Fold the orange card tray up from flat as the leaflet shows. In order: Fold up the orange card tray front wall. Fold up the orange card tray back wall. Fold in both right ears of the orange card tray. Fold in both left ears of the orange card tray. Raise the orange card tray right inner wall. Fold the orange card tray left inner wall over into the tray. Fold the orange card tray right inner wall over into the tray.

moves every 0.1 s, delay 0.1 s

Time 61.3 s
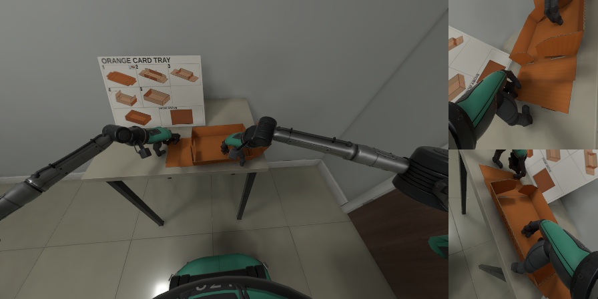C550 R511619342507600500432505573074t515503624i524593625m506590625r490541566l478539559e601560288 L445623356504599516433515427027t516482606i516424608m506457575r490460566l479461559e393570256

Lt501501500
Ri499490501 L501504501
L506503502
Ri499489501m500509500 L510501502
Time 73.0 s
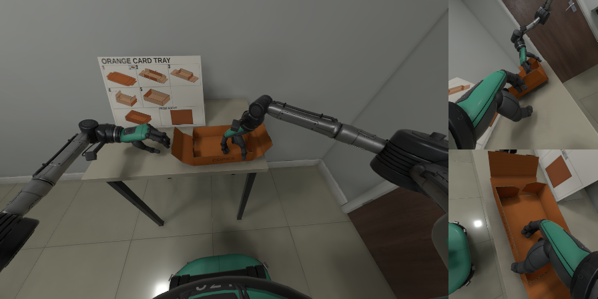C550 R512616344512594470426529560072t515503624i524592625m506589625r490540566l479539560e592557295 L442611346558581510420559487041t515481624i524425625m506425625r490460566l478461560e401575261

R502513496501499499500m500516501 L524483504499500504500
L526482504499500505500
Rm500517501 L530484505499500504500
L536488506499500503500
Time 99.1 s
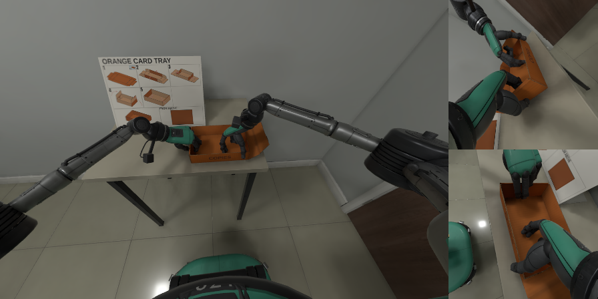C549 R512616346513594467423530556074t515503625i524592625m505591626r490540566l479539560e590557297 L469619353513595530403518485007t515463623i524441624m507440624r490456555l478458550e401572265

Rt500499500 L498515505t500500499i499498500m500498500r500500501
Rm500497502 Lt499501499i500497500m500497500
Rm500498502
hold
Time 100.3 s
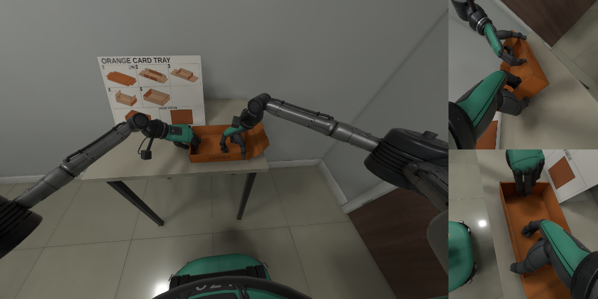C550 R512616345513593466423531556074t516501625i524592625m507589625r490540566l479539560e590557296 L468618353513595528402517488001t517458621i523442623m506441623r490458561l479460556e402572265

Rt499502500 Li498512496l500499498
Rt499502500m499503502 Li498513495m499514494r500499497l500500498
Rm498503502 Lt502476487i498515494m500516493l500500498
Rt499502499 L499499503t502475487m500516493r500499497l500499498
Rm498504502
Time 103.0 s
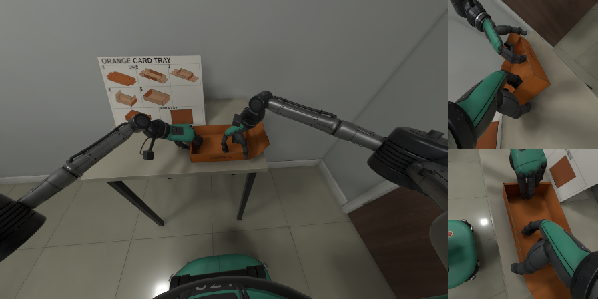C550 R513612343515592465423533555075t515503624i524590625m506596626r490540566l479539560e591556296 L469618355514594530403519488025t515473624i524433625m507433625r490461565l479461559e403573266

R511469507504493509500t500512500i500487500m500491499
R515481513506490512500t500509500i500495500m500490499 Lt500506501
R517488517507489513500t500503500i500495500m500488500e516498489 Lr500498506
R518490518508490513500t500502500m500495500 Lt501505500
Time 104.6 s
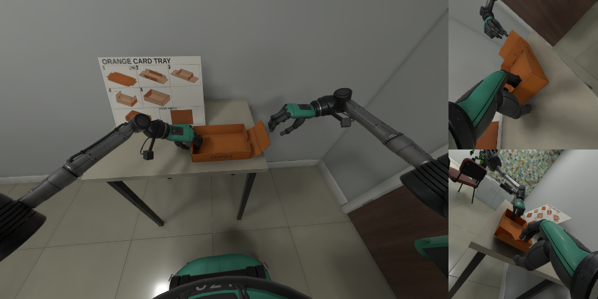C549 R555601361451587498413451498040t515520624i524574625m506575626r490540566l479539560e604561285 L469619355514594530402518488028t514476625i524433625m507433625r490459568l478461560e403573266

R498530503500498509500e479512511 Lr499501501
Re492503505
Lt504498500r499501501
R500500502500500499500 Lt504498500r500501501
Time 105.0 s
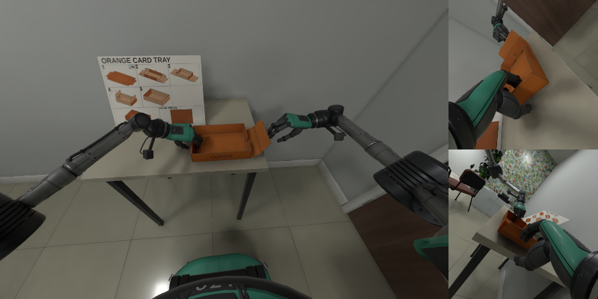C550 R555609361441581497420441495040t515520624i524574625m506575626r490540566l479539560e596565288 L469618355513594530402518488028t514476625i524433625m507433625r489460567l478461560e403572266

hold
R497500502500500499500 Lt504497500r501501501
R481490503500500496500 L500513499
R463481504500499493500 L500511499t504497500r500501501
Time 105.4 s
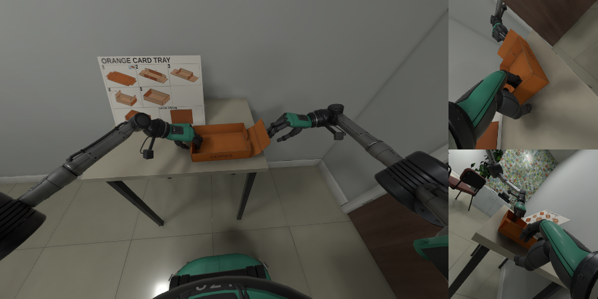C550 R553609361442582497418442495040t515520624i524574625m506575626r490540566l479539560e597565288 L469618355513594530402517488028t514475625i524433625m507433625r490460566l478461560e403572266

R456481501500499494500m500500499 Lt504496499
R455486499500500496500
R457494497500500495500
R460500497500500493500e496497505 Lr500500502
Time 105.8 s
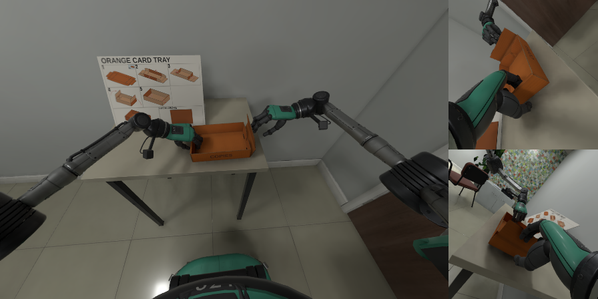C550 R535601360450586497414450494039t515520624i524574625m506574625r490540566l479539560e598565287 L469618355514594530402518488024t518471624i524433625m507433625r490461565l478461560e403572266

R469504498500500490500 Lt500501500
R479506500501501488500 Lt499501501
R485509500501501487500 Lt499502501r500499502
R488510500501500486500i500502501 Lt498502501
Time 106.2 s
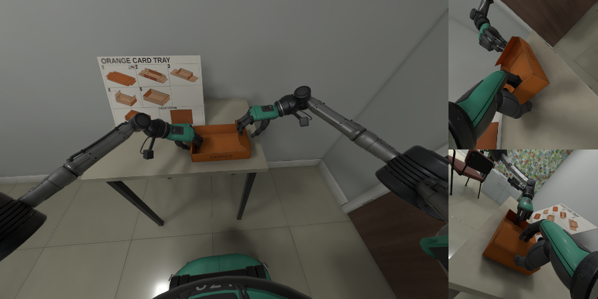C550 R524603359464593498407464494039t515520624i524573625m506575625r490540566l479539560e596563289 L469618355514594530402518488024t518472624i524433625m507433625r490460566l478461560e403572266

R490511501501500486500i500503501
R492511501500500488500 Lt498503501
R496508501500500492500 Lt498504501
Lr500501502
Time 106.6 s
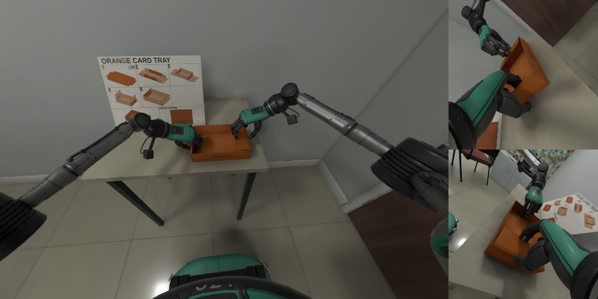C550 R521607359483598499402483494041t515518624i524575626m506575625r490540566l479539560e594560293 L469618355514595530402518488023t516471624i524433625m507433625r490459565l478461560e403572266

Lt498505500
Rt500501501
R499505501
R502509501 Lr500501503
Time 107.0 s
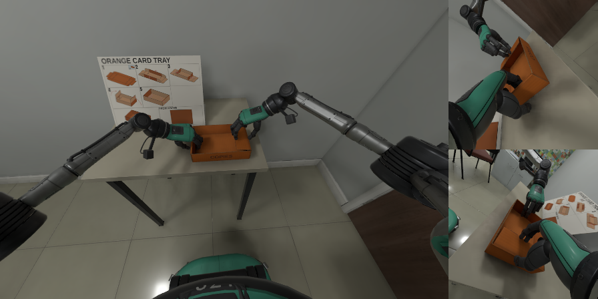C550 R521607359484599500401484494041t515518624i524575626m506575625r490540566l479539560e593560293 L469618355514595530402518488026t514474624i524433625m507433625r490460565l478461560e403572266

R505515501i501500499 L499512499
R506516501
R506515502501500501500t500504500i500496500m500498501
R505514503507501501500t500506499i499498500m500499500l500500499 Lt501501501
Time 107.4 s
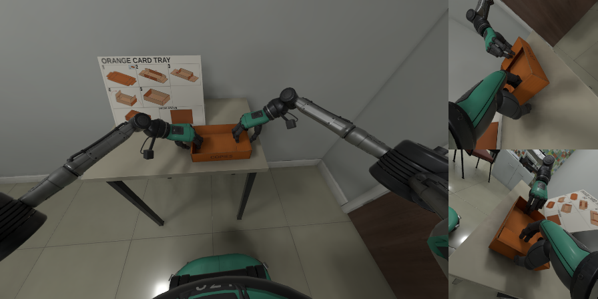C550 R523612359484599500402484493041t515519625i524575625m506575625r490540566l479539560e594562292 L470618355514594530402518488027t514475624i524433625m507433625r490460566l478461560e403572266

R506513504513503501500t500508499i499497500m500497500r500500498l500500498
R507512502516503501500t501508498i499496499m500496499r500500497
R507510500516503501500l501500498
R506507500510502501500t500504499i500496499m500497499e514499488 Lt502501500
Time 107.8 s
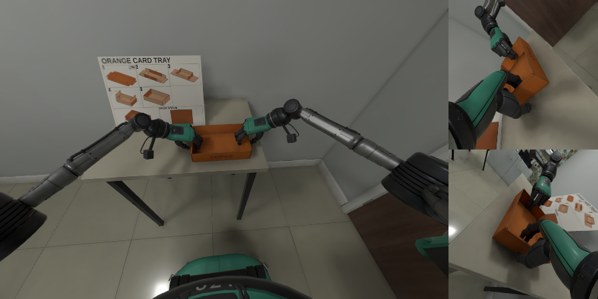C550 R525617360482596519402483494029t515528623i523573625m506572625r490540564l478539558e599564287 L469618355514594530402518488026t514474625i524433625m507433625r490460566l478461560e403572266

R506503502i500497500
R505501503t500503500i500497500m500497500r500501499l500500499
R505500502t500504500i500496500m500496500 Lr500500502
Rt500505499i499494499m500495499r500501499 Lt502500500
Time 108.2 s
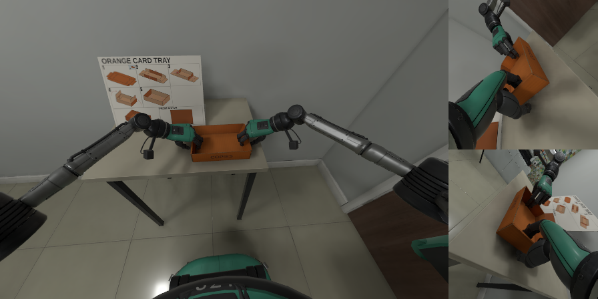C550 R528618360481595525402482494025t516531623i524571625m506572625r490541563l479539557e603564283 L470618355514594530402518488027t514475624i524433625m507433625r490460566l478461560e403572266

Rt500506499i499492499m500493498r500500499
R502501502t500506499i499491499m500492498r500500499l501501499
Rt501505499r500500499
R502501502t501505498i499490498m499491498r500500499 Lt503500500
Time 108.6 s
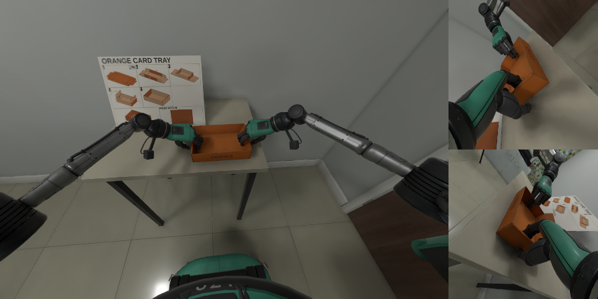C550 R528618360481595525402482493017t516538622i524570626m507570625r490541562l479540556e603564283 L470618355514594530402518489026t514474624i524433625m507433625r490460566l478461560e403572266

R501501502t501506498i499489497m499490497r500500499l500500499 Lr500501501
Rt500506498i499489497m499490497r500500499
Rt500507498m500490497 Lt503499500
Rt501508497i499489498r500501499
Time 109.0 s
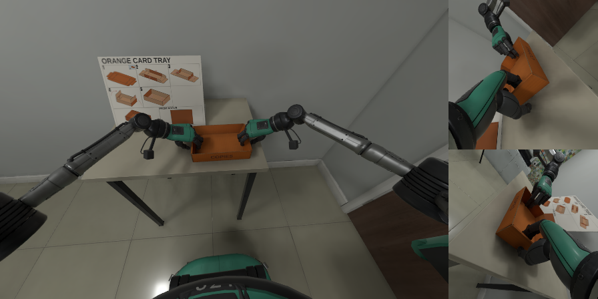C550 R527618360481595525402482493012t516541621i524568625m506568625r490541561l478540555e603564284 L470618355514594530402518489026t515474624i524433625m507433625r490460566l478461560e403572266

Rt501509496i499489497l500500499
Rt501510496i498488497m499489496r500501499
Rr500500499
Rt501511495i498487496m499488495r500500499
Rt501512494r500500499l501501499
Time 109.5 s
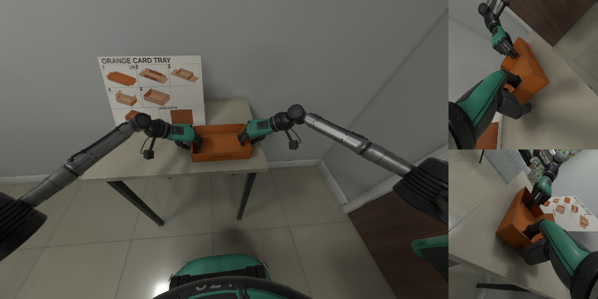C550 R527618360481595525402482493011t516541621i523568625m506568625r490542560l478540554e603564284 L470618355514594530402518489026t515474624i524433625m507433625r490460566l478461560e403572266

Rt502513494i499486496m500487495
Rt502514494r500500499 Lt502500501
Rt502515494i498486496 Lr500501501
Rt502516493i498485496m499486495l500500499
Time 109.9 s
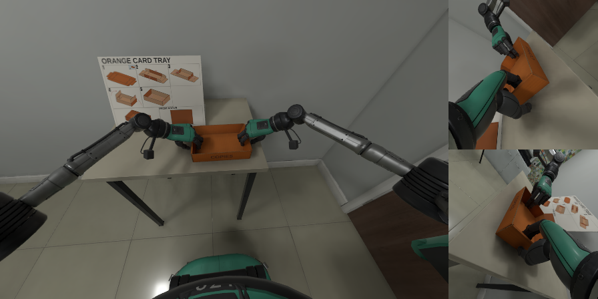C550 R527618360481595525402482493010t516541621i524567625m507567625r490542559l479541553e603564284 L470618355514594530402518489026t515474624i524433625m507433625r490460566l478461560e403572266

Rt502519491i498484495m499485494r500501499
R502501501500500499500t502519491i498484495m499485494
Rt502520490m499486494r500501499 Lt501500500
Rt503519490i498488496m499487495 L499512499
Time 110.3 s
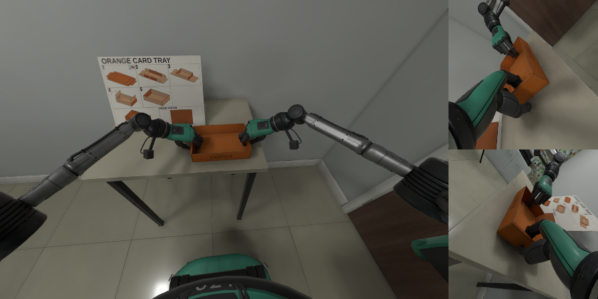C550 R528618360482595525402483493001t516545620i523560624m506562623r490543558l478541552e603564283 L469618355513595530402517488025t515473625i524433625m507433625r490460566l478461560e403572266

Rt503520490r500500499l500501499 Lt501501500
Rt503521489i498487496m500486495
Rt503523488i498485495m500485494
Rt504524487m500484493r499500499 Lt501501500
hold
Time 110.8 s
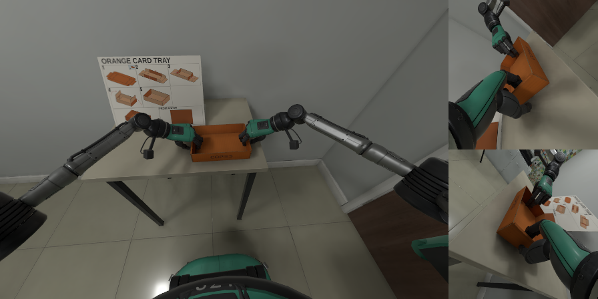C550 R528618360482595525402483493000t516546620i524560625m506562624r490543557l478542551e603564283 L469618355514595530402518488025t515473625i524433625m507433625r490460566l478461560e403572266

R498504502
R496509502t503523488
R494511502t501512495i499493498m499492497
R494512501t500501500i500501500m500501500
Rt500499500i500502500
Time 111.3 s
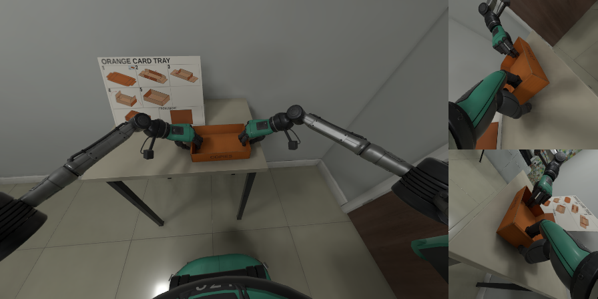C549 R527619361481595526402483493000t516545621i524559625m507561624r489543556l478542551e602564284 L469619355513594530402518488026t515474624i524433625m507433625r490460565l478461560e403572267

Ri500503500m500502500
R496509501t501500499i500503500m500503500 Lr500500502
Rt501499499i500504500m500504500 Lt501501500
Rt500490501i500505500m500505500r500499502l500499501
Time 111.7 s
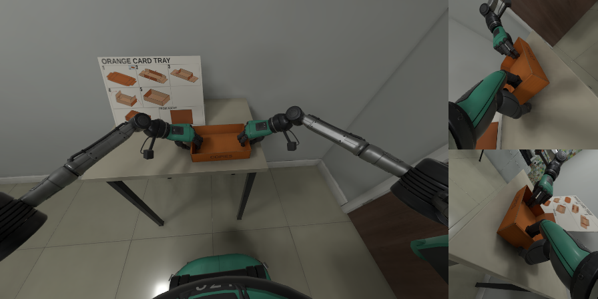C549 R526619361481595527402483493007t516541622i524562625m506563624r489542556l478542551e602565284 L469618355514594530402518488025t515473624i524433625m507433625r490460565l478461560e403572267

Rt500486503m500503501r501498508l501497503
Rt499485503i500502501m500501501l500498504
Rt499493502r500499508l501499503
Rt500495501r500501509l500500502 Lt501502500i499499500m499499500
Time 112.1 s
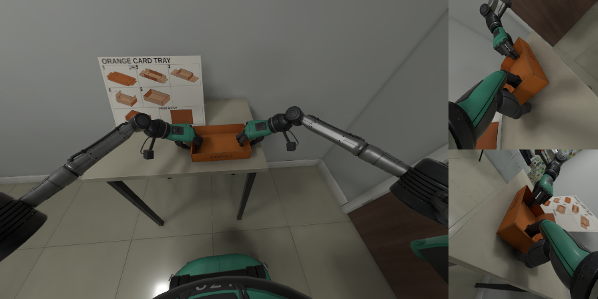C549 R526619361481595527402482493022t515530623i524567625m507568625r490540560l478539554e602565284 L469618355514594530402518488025t515473624i524433625m507433625r490460565l478461560e403573266

R498504501t500489501i500506500m500506500r500501509l500501503 L500507500t501509500i499494500m499493500
R498497501t500481501i500512500m500512500r500501509 L502499501498499501500t501516500i500488500m500487500
R498486501t501475499i500516500m500516500r499501507l500500502 L503488502498498500500t500523499i500484500m500484500r500500502
R498473501499499500500t500480499i500517500m500517500l501499502 L502474502t500525499i500483500m500483500
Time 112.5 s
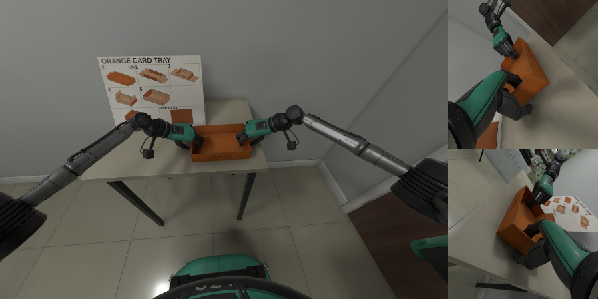C550 R526618360482595526402483494038t515519625i524573626m507573625r491540568l478540557e602564283 L470618354513595529402517488039t516480624i523427625m506427625r490460566l478461560e403572266

R500465498499499500500t500490500i500513500m500512500r500500497l501499502 L500465499499500500500t499512500i500488500m500488500r500499500
R503465496498499500500t500498501r500500497 L498464496t499502501r500500499e492484504
R508468494496499500500 L494468493496501499500t499496501r500500499
R513472491493499500500t500502500r500500498 L488472488492501499500
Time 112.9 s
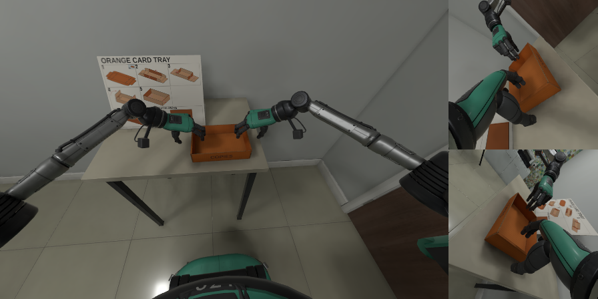C550 R526605360482595524402483493074t515501624i524590626m507590625r490541569l479539559e604560284 L470605354513595528402517486076t515501624i524410625m506410625r490460567l478461560e400567267

R517476487490498499500r500500498 L484475484490502499500t500498500
R520477485489498499500r500500498 L483477483489502499500
R521478485488498499500r500500498e508486498 L483478482489502498500
R521478485488498500500 L482478482489502498500
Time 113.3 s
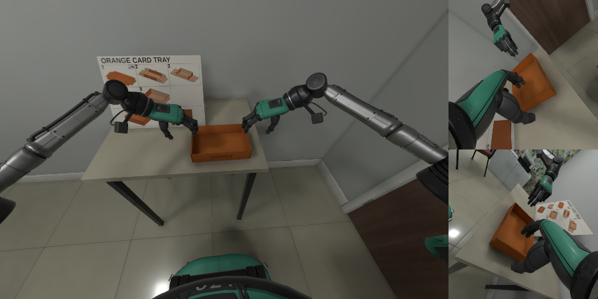C550 R534594354482598512402483493072t515503625i524591626m507590625r490541568l479539559e608555283 L464594347515598515402517486073t515497625i524409625m506409625r490460567l478461560e396562266

R515484489491498500500 L487484486491502499500
L494493494
R501499500 L499499499
hold
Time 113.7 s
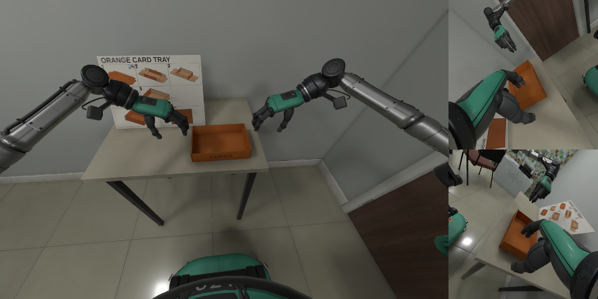C550 R540587349483598499402483493072t515503625i524591626m507590625r490541566l479539559e610551282 L458587341517598503402517487073t515497625i524409625m506409625r490460567l478461560e394559265

hold
hold
L500500499
R499500499 L500499498
R499499498
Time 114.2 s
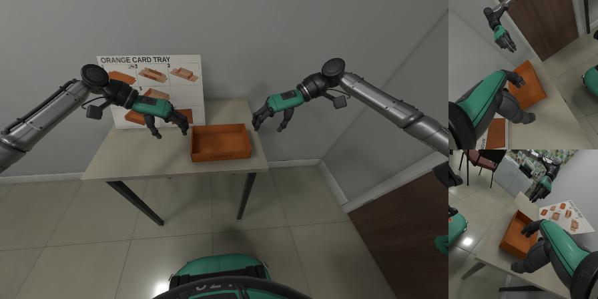C550 R540587349483598499402483493072t515503625i524591626m507590625r490541566l479539559e610551282 L459587341517599503402517487073t515497625i524409625m506409625r490460567l478461560e394559265

hold
hold
hold
hold
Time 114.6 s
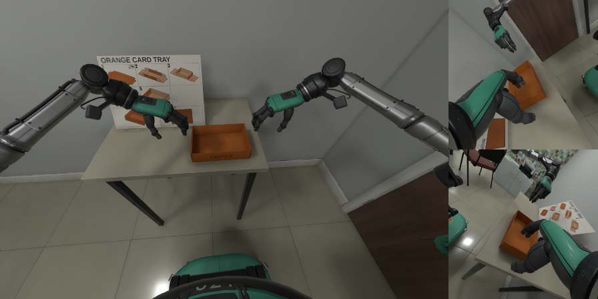C550 R540587349483598499402483493072t515503625i524591626m507590625r490541566l479539559e610551282 L459587341517599503402517487073t515497625i524409625m506409625r490460567l478461560e394559265

hold
R500500500
hold
hold
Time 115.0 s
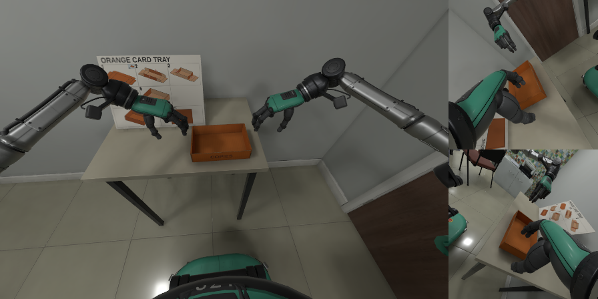C550 R540587349483598499402483493072t515503625i524591626m507590625r490541566l479539559e610551282 L459587341517599503402517487073t515497625i524409625m506409625r490460567l478461560e394559265

hold
hold
hold
hold
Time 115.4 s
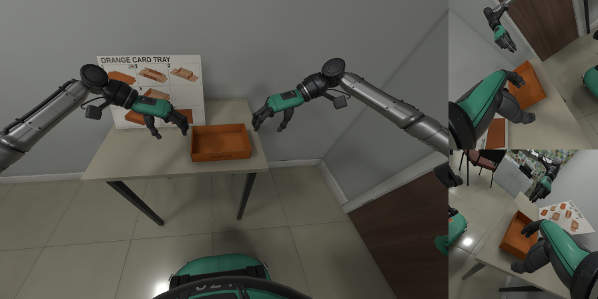C550 R540587349483598499402483493072t515503625i524591626m507590625r490541566l479539559e610551282 L459587341517599503402517487073t515497625i524409625m506409625r490460567l478461560e394559265

done
